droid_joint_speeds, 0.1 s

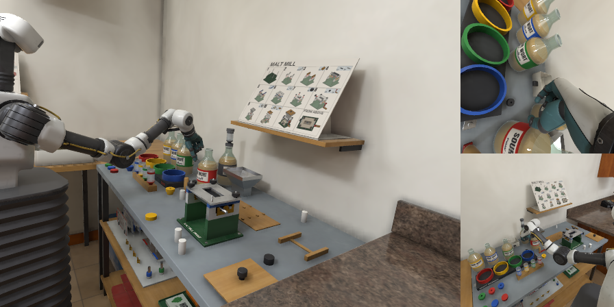R joints 67 -7 61 2 -85 -42, 724 -166 135, 18 -30 -94, 76 64 -6, 18, tips 15 22 124, 16 68 124, 6 43 74, -10 40 65, -22 39 59. Torso joints 279. Base. Camera -215 -1152 471, 75 62 -22, 65 -76 8

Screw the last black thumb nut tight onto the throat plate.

[-0.35, -0.01, 0.06, 0.28, 0.30, -0.72, 0.92, 0.000, 0.000, 0.000, 0.000, 0.000, 0.000, 0.000, -0.001, -0.012, 0.000, 0.000, 0.000, 0.000, 0.000, 0.000, 0.000, 0.000, 0.000, 0.00]
